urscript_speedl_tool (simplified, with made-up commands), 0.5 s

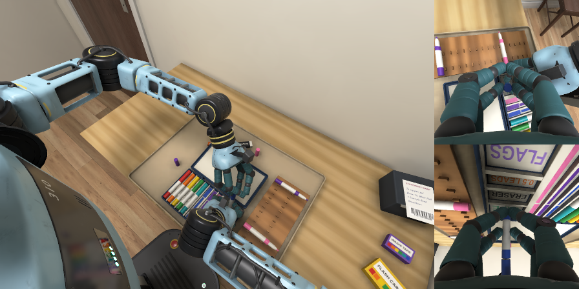R 11 603 176, 26 86 44, -86 0 51, 0, tips 19 -5 131, 19 9 131, -19 12 131, -19 -13 131. L 41 513 200, 27 77 -58, -78 -17 -60, 0, tips 19 6 131, 19 -8 131, -19 -11 131, -19 15 131. Base. Camera 1431, -3 83 56, 100 3 0

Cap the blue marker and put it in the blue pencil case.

right: speedl(in_tool([0.000, 0.000, 0.000, 0.00, 0.00, 0.00]), a=5)
right: rq_move(255)
right: set_thumb([0.000, 0.000, 0.000])
right: set_index([0.000, 0.000, 0.000])
right: set_middle([0.000, 0.000, 0.000])
right: set_ring([0.000, 0.000, 0.000])
left: speedl(in_tool([0.010, 0.001, -0.012, 0.00, 0.00, 0.00]), a=5)
left: rq_move(220)
left: set_thumb([0.000, 0.028, 0.003])
left: set_index([0.000, -0.027, 0.005])
left: set_middle([0.000, -0.022, 0.005])
left: set_ring([0.000, 0.014, 0.004])
set_base([0.000, 0.000, 0.000])
